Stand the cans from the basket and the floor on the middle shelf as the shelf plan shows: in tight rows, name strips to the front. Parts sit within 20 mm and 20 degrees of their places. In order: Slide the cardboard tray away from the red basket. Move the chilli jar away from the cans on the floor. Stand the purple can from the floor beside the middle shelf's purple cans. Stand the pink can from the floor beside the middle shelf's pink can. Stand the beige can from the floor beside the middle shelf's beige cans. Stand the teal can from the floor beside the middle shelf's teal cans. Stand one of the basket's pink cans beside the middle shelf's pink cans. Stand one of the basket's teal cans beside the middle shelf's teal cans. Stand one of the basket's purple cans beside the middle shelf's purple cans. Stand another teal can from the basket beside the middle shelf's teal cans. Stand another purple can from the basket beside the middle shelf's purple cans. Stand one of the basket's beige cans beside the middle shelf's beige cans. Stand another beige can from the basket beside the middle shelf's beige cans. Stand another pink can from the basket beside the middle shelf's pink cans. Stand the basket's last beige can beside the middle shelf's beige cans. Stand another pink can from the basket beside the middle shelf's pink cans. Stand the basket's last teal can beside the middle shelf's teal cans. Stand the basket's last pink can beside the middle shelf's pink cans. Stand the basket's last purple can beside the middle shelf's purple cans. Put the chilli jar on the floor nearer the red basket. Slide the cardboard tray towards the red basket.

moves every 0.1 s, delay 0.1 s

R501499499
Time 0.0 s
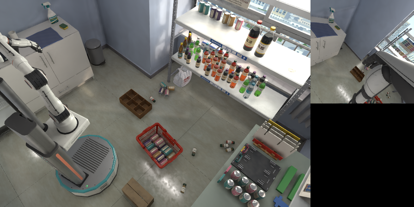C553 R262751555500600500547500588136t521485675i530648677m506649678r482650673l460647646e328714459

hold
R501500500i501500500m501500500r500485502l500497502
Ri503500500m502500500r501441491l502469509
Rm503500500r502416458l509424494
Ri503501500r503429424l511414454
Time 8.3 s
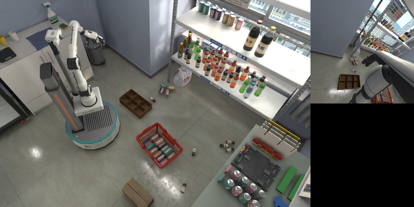C553 R345832695500600500595500532136t521484675i534649677m509649678r486557594l469556585e327795580

hold
hold
hold
R505508505499498499500t500504501i500493501m500496500
R510516511497496499500t500510501i500487501m500490500
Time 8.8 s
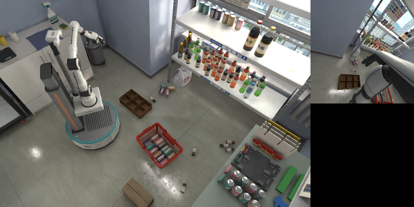C553 R345832695500600500594500533136t521484675i534649677m509649678r486557594l469556585e327795580

R515527517495494498500t500511501i500486501m500488500
R519533520494493498500t500512500i500489500m500488500
R522540521494492498500t500512500i500489500m500488500
R524542520495491498500t500513500i500489500m500488500
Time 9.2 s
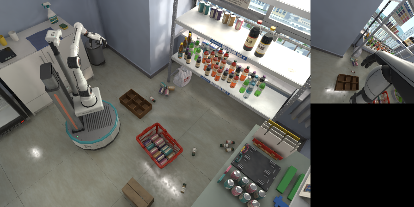C553 R353845703503600491591501542113t522499677i534631678m509635678r486557594l469556585e327796589

R524543517495491499500t500513500i500489500m500488500
R524544516496491499500t500512500i500489500m500488500
R524546513497491500500t500511500i500489500m500488500
R524546511497492501500t500510500i500488500m500488500
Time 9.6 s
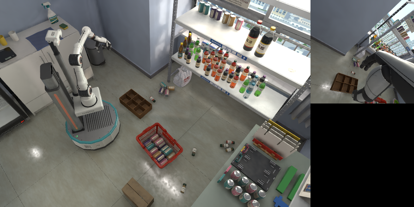C553 R363865710506598482584505554082t522514677i534617678m509619678r486557594l469556585e328797597

R524547508497493501500t500510500i500495500m500495500
R523547506498493501500t500502500i500496500m500495500
R522546504499493502500t500502500m500496500
R523548502499493502500i500497500m500498500
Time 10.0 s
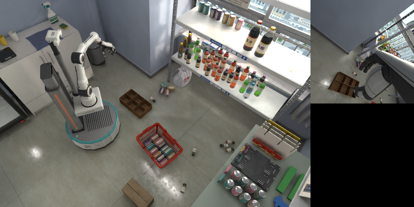C553 R373886714506597477577511563065t522523677i534608678m509610678r486557594l469556585e331799605

R522548500499493502500t500511499i499493499m500495499r500501497l501500498
R521548497500494503500t499500500i500499500m500499500r500501500l501500500
R521548495501494504500t499500500i500502500r500500501
R521548493501494504500t500497500l500500501
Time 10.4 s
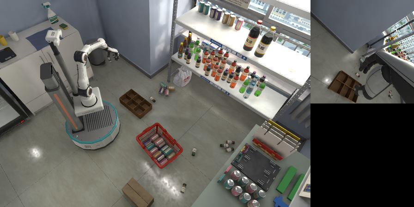C553 R383907713503596474570517570056t521528676i533604678m509606678r486557593l470556584e336802611

R520548491501495503500
R519548489502496503500
R518547487503496504500
R518547485504497504500
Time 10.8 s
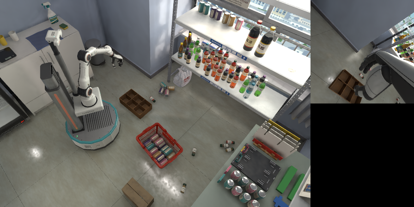C553 R391929710499597474563521575060t521526676i534607678m509607678r486557594l470556585e343805617

R517547482504498503500
R516546480504498503500
R516546479505499503500
R516545477506500502500
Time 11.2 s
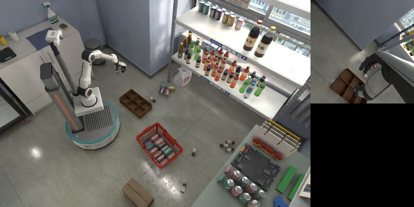C553 R399950703494597478559521578060t521526676i534607678m509607678r486557594l470556585e352810622

R515544474506500502500
R514544472506500502500
R515542470506501501500
R515541468506502500500
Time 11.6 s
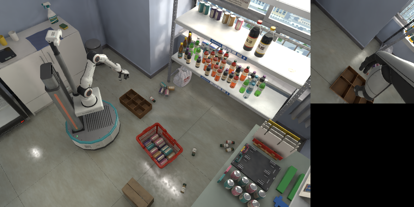C553 R404970692491599486558517580060t521526676i534607678m509607678r486557594l470556585e362817625

R515538467506503499500
R513539465505504498500
R511538464504504497500
R510536465504504497500
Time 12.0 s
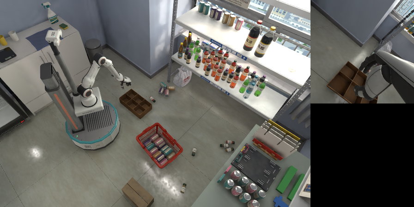C553 R410988678491599494562510578060t521526676i534607678m509607678r486557594l470556585e375826627

R508536466504504497500
R507534469503504496500
R505533471501504496500
R504533475501503496500
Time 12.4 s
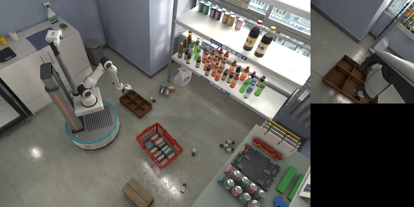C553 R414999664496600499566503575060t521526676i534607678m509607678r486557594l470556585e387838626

R503533481501502497500
R503534485500502497500
R502535491
R500537496500501499500
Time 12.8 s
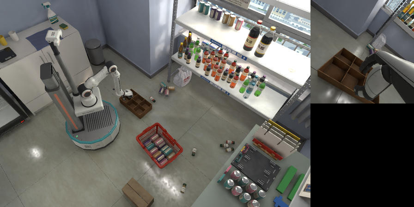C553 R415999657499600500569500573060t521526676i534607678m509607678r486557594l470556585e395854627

R500539499
R500538500
R499530500
R499520500
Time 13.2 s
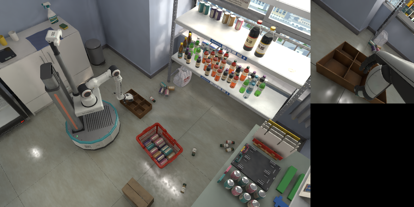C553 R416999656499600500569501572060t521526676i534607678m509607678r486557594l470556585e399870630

R500509500
hold
hold
hold
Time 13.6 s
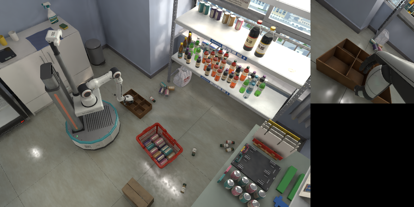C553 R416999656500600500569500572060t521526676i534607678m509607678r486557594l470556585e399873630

hold
hold
hold
R500498500
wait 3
R503506496t500505501i500495500m500495500
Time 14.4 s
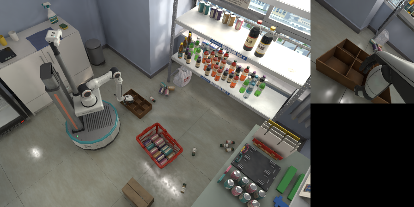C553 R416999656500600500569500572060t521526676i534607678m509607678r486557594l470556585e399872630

R507513492500499500500t501510499i500495499m500495499r500500499l501500499
R508516491500498500500t500501500i500498500m500498500r500501500l501500500
R507515493t500504500i500497500m500498500
R504515495t500514497i499492499m500493498r500501497l500500497
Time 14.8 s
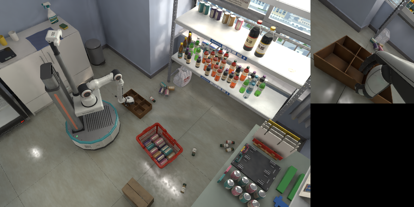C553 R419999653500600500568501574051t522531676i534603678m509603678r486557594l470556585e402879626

R503514497t500502500i500499500m500498500r500499500l500499500
R501513498t500495501m500502501r500499501l500500501
R500512499
R500510500
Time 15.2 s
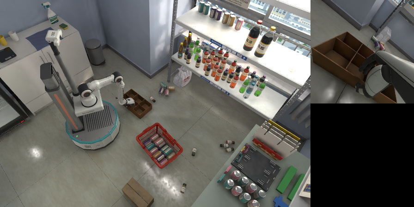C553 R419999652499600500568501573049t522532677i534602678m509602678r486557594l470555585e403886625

R500509500t500503500i500498500m500497500
R500508500t500506500i500495500m500494500
R499507500
R500503500t500505500i500495500m500495500
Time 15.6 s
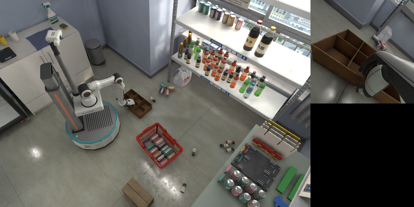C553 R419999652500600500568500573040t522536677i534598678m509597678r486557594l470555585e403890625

Rt500504500i500495500m500494500
Rt499504500
Rt499505500i500495500m500494500
Rt500505500i500495500m500494500
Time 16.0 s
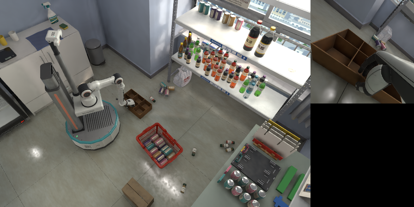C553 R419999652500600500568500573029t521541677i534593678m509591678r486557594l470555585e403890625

R500500500500499500500t500505500i500495500m500494500
Rt500505500i500495500m500494500
Rt500505500i500495500m500494500
Rt500501500i500495500m500494500
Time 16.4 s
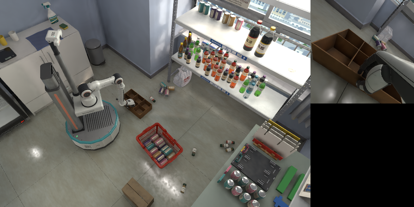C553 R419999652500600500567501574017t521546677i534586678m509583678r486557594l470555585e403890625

Rt500499500i500495500m500494500
Ri500495500m500494500
Ri500495500m500494500
Ri500495500
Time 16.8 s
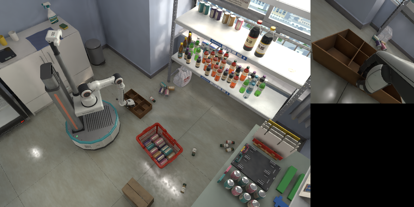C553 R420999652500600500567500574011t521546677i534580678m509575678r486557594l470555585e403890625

Ri500495500
Rt500503499i500499499m500499499
R499499500t501515496i499495498m500494497r500501498l500500498
R496499503t500507500i500497500m501500500r500501500l501500500
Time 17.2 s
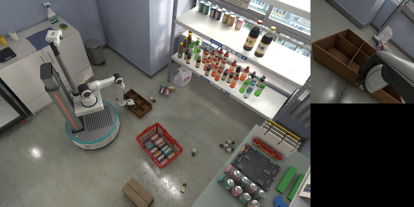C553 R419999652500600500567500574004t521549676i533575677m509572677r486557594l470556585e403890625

R493499506t501511497i499496499m500495498r500500499l500500499
R491499508t502524491i497490496m498487493r500500496l501501497
R489499509t504537483i495483492m497480488
R486499512i496483492r500500496l501501496
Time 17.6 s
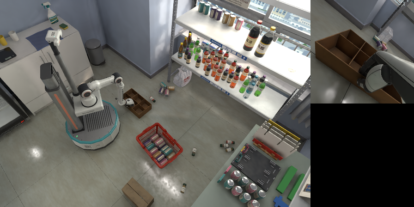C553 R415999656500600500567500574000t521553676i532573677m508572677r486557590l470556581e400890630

R484499515t505537484i496481492m498480489r500500496l501501497
R481499517r500500496l501501497
R478499519r500501496l500501497
R477499520t504537483i497481491r500501496l500500497
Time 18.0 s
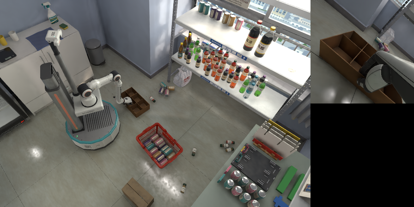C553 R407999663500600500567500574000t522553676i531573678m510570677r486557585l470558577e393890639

R477499521r499501496l500501497
R477499521
R477499521r499501497l500501497
R477498520
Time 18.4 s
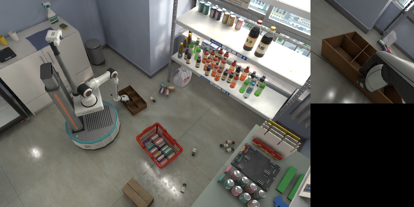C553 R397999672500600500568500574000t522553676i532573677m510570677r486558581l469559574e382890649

R477498521
R477499521t503537483r500502499l500501499
R477499521
R477499520
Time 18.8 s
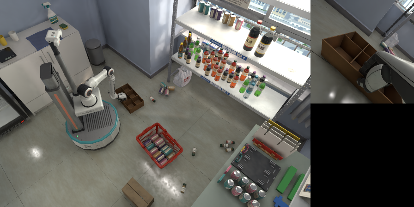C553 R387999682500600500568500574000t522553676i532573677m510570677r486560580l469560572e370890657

R477499521
R477499521
R477499521
R477498521
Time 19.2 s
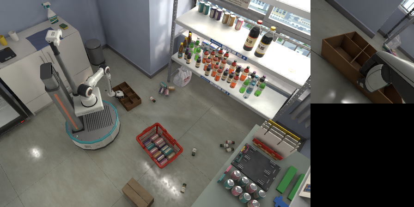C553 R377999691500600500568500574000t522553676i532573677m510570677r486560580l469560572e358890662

R477498520
R477499521
R477499521
R477499520
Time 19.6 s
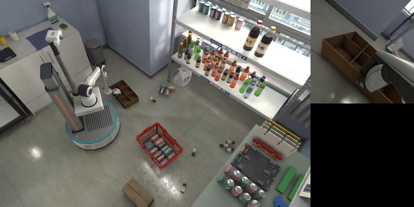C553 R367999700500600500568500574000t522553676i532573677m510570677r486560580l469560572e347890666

R477499521t502537484r500501499
R477499520
R476498521
R476499521
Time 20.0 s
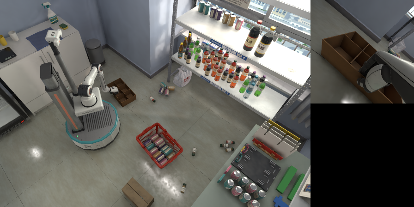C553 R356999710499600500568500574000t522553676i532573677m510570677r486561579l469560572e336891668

R477499521
R477499521
R478499521
R478499520
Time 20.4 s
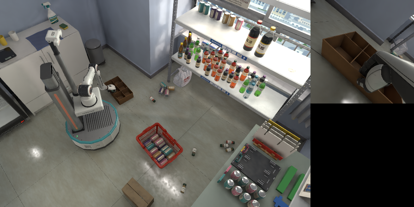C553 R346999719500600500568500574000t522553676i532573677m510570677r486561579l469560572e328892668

R477499520
R476499521
R477499521500500499500
R477499521
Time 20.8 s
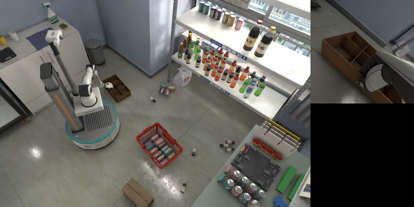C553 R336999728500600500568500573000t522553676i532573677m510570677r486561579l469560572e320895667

R477499521
R479499519t501537484
R480499517
R483499514
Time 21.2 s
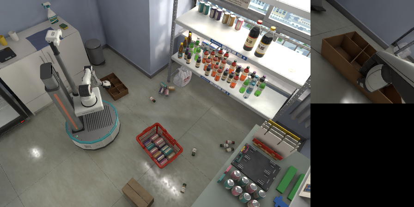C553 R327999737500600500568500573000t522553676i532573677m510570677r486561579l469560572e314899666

R486499513
R489499511
R491499508
R492499507
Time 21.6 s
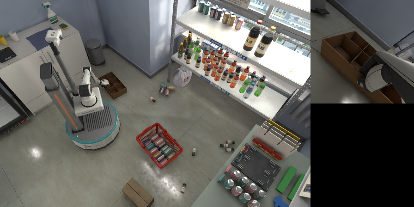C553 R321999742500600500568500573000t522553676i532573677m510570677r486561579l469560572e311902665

R494499506
R497499503
hold
hold
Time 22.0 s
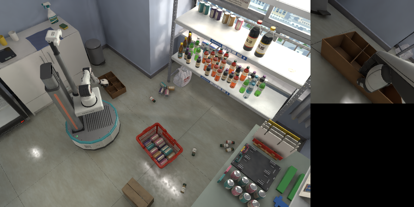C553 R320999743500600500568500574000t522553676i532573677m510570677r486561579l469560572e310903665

Rt500528489i498486494m497486492
R500498500t500510497i500495498m499495497
Rt500499500i500501500m502500500
R500499500t500499500i499501500m504502500
Rt499499500i499502500m501502500
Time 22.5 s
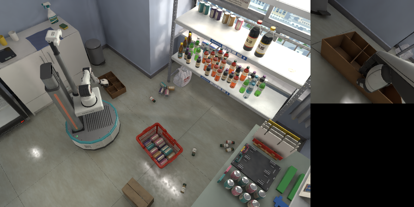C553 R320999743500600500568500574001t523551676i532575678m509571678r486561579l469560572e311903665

Rt499499500i499502500m500503500
Rt499495500i500507500m501507500r500499502l500499502
Rt499489499i501512500m500517500l500500504
Rt499485500i502517500m500520500r500497509l500498505
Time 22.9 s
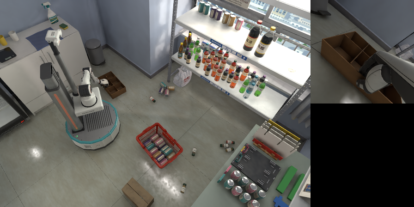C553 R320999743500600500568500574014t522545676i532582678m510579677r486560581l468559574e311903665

R500497499t500484500i501518500m499521500r500498506l501497508
R500492499t500483501i501518501m499519501r500496506l501498505
R500486500i500514500m499514500r500498505l501500504
R500481501t500495500l501500502
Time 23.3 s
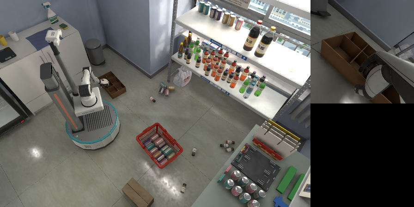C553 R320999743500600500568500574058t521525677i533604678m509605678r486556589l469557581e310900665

R500477500t500501500i500503500r500500503l501500502
R501469500r500501502
R501461500t500501500r500501502l500499502
R500459500
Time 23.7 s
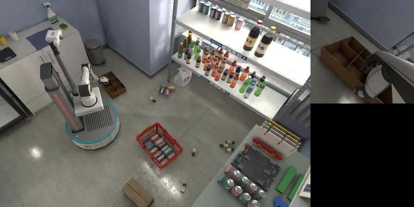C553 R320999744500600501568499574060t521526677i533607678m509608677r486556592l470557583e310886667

R500461499r500501501
R500469499
R500480499
R501490499l501500500
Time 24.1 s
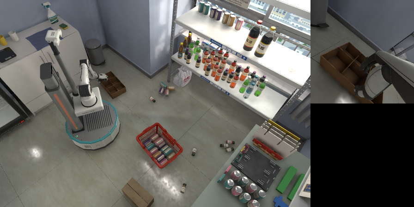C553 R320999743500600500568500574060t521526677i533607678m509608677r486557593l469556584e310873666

hold
hold
hold
hold
B506502495
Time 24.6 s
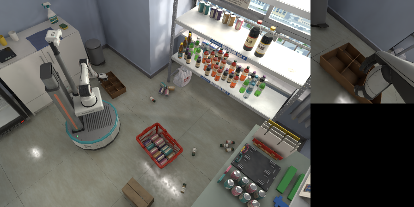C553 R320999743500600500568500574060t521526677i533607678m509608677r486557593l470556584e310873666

B515504486
B526507476
R500500500 B536510467
B546512460
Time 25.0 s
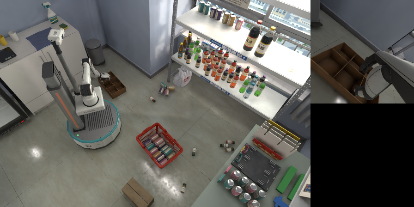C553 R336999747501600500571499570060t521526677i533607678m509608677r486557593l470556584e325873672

B553513453
B557514448
B561515444
B563515443
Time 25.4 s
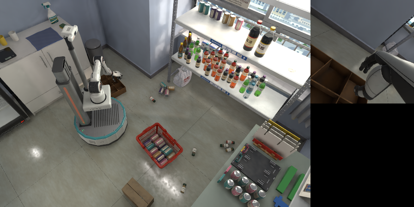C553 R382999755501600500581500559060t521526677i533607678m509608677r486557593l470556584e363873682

B562515443
B561514444
B558514448
B551513453
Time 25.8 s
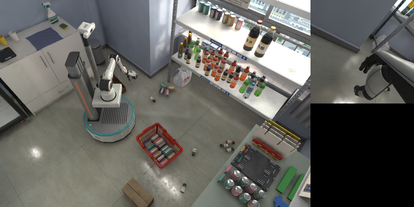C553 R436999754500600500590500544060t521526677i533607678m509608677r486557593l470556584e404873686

B543511460
B534509469
B524506478
B513504487
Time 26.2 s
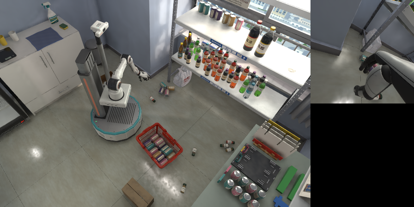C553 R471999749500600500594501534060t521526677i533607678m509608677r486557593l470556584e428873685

hold
hold
hold
hold
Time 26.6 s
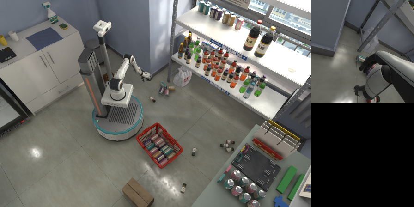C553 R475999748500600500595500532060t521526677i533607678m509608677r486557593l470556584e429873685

R504499497500499500500t500498500i500503500m500502501
R508499494500498499500t500492500i500508500m500507501
R513498490499498499500t500493500m500507500
R516496487499497499500
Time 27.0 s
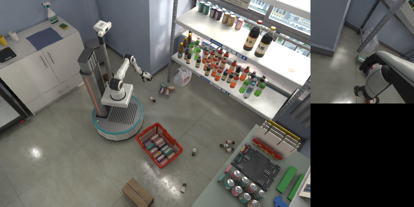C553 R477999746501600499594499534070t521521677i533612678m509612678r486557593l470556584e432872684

R517494485499496498500
R517493485499496498500
R516492484499496499500
R516491482499495500500
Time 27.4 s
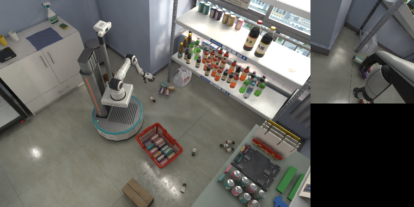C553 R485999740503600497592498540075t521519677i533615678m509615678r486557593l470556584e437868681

R515490482498495499500
R514491481498496499500
R513491481499496500500
R511491480499495501500
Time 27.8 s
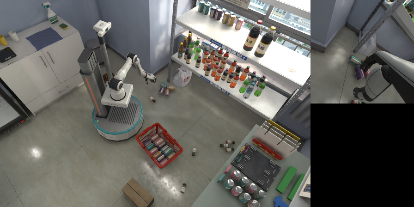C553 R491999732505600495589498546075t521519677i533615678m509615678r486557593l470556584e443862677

R510490479498495501500
R509491479498496501500
R508492478498496501500
R507493478498496501500
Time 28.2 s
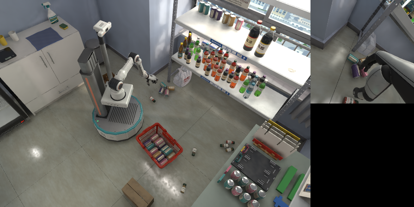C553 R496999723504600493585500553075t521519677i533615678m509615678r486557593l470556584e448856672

R505495479498496501500
R504496480498495501500
R503497479498496501500
R502499480498496502500
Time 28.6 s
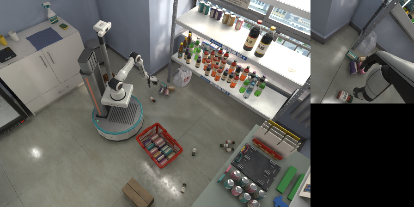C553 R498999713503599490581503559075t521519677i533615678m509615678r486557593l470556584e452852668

R502501481499497502500
R501503483499497502500
R501505485498497502500
R500508485498497502500
